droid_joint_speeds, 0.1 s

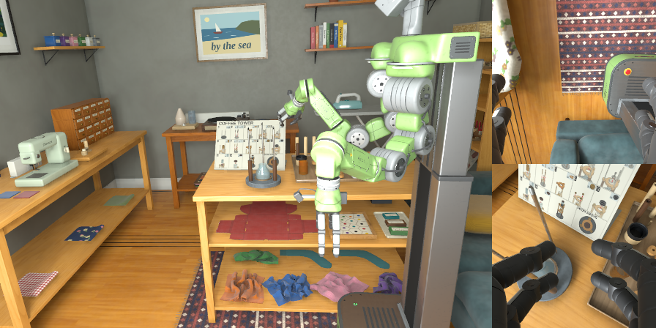R joints 9 -26 76 90 100 128 -108, 469 -400 329, 40 -61 -68, -83 -56 0, 33, tips 18 -25 146, 18 25 147, -18 25 147, -18 -25 146. L joints 48 -25 85 57 72 -161 114, 325 475 174, 1 0 -100, 0 -100 0, 126, tips 18 74 147, 18 -74 147, -18 -74 147, -18 74 147. Torso joints 709. Base. Camera 394 1386 685, 15 -94 -31, -99 -14 -5

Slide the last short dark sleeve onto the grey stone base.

[0.81, 0.26, 0.09, -0.19, 0.60, -0.04, -0.50, 0.73, 0.000, 0.000, 0.000, 0.000, 0.000, 0.000, 0.000, 0.000, 0.000, 0.000, 0.000, 0.000, 0.00, 0.00, 0.00, 0.00, 0.00, 0.00, 0.00, 0.00, 0.000, 0.000, 0.000, 0.000, 0.000, 0.000, 0.000, 0.000, 0.000, 0.000, 0.000, 0.000, 0.000, 0.000, 0.000, 0.00]
